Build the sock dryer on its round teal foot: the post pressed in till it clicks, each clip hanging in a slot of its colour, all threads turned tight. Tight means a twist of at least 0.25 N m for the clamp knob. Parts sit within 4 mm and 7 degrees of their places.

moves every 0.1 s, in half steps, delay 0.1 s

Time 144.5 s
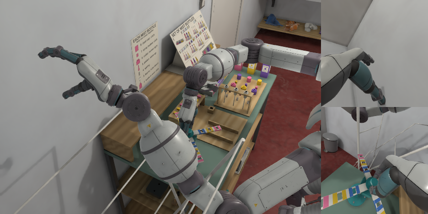C541 R523738471500600500447500415013t521534653i523582654m509554586e613696574 L421619416403518517516598490119t521514652i530370654m506370654e545715356

R500500502500572502500
R500500504500572502500m500500496e502452504
R500500504502572500500
R500500504502576500500
R500500504502584500500m500501498
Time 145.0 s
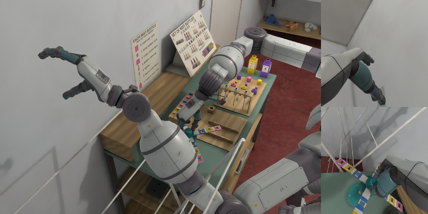C541 R523738471500600500406500467013t522534653i523583655m509554581e614683577 L421619416403518517516598490119t521514652i530370654m506370654e545716356

R500500504502590500500e463478450
R500500504502598498500
R500500502502606498500e444484417
R500500502504610498500e441488405
R500498502504608498500e445454395
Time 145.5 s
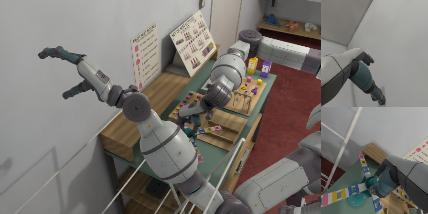C541 R523738471500600498416501554014t523534653i523582654m509555579e604680562 L421619416403518517516598490119t521514652i530370654m506370654e545715356

R500498502504604498500e455456402
R502498502504596498500t500516496i501488497m500501500e461480408
R502498504504570498500t501507499i501496499e473496435
R502498504502536498500t501501500i500501500m500499500
R502498504500508498500t501500500i500501500m500499500
